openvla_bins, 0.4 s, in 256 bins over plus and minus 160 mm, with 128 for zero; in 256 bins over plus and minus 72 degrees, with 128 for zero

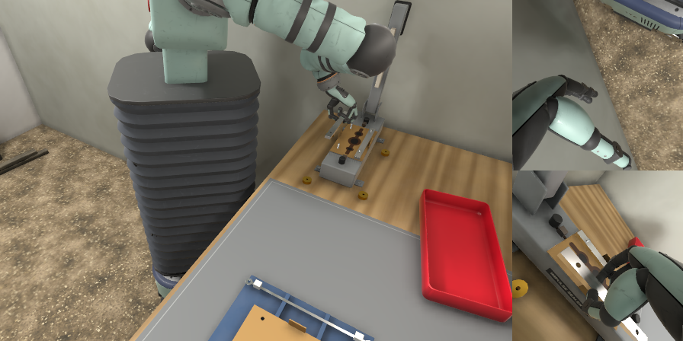R 243 -139 984, -7 79 60, 90 31 -30, 2, tips 15 28 91, 15 52 92, 5 34 54. L -349 -144 1511, -75 38 55, -66 -49 -57, 81, tips 13 10 103, 18 -89 104, 3 -89 105. Base. Camera 1366, 3 -77 -64

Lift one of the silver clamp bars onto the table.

81 142 128 131 129 126 0 128 128 128 128 128 128 128 128 128 128 128 127 128 128 128 255 128 128 128 128 128 128 128 128 128 128 128 128
